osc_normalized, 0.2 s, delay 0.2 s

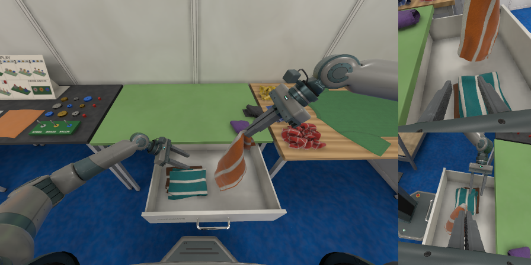R 469 -168 1094, -1 58 -81, 100 2 0, 3. L 531 65 799, 2 -74 -67, -100 -2 0, 58. Base. Head 0 48. Camera 134 -1 1467, 67 0 -75, 0 -100 0

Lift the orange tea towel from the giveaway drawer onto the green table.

[-0.002, -0.039, -0.075, 0.000, 0.000, 0.000, 0.99, 0.000, 0.000, 0.000, 0.000, 0.000, 0.000, 0.09, 0.000, 0.000, 0.000, 0.000, 0.000]
